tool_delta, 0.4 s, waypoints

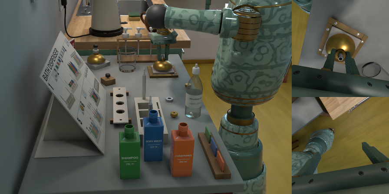R 334 389 1949, -1 100 0, 22 0 98, 110. L 86 576 1632, 0 100 0, -96 0 -30, 25. Base. Camera 651, 0 43 90, 100 -1 0

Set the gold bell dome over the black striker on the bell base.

R500500500 L500501504500500500475 B500500500
